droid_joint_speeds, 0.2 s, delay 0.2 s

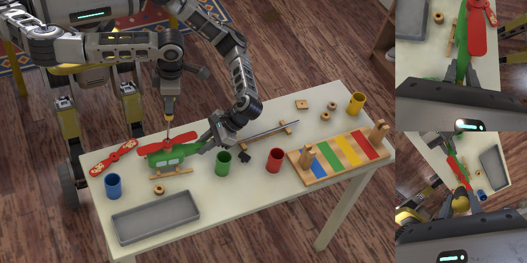R joints 111 -12 -93 60 -68 94 0, 424 126 296, 0 0 -100, 95 -30 0, 33. L joints 30 46 -27 87 -89 89 -77, 437 229 64, -7 -64 -77, -99 11 0, 21. Torso joints 402. Base. Camera 1232 -174 1308, -55 27 -79, 36 93 7

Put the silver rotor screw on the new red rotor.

[-0.10, 0.01, 0.15, 0.02, -0.17, 0.09, -1.90, 0.79, 0.00, 0.00, 0.00, 0.00, 0.00, 0.00, 0.00, 1.00, 0.000, 0.000, 0.000, 0.00]
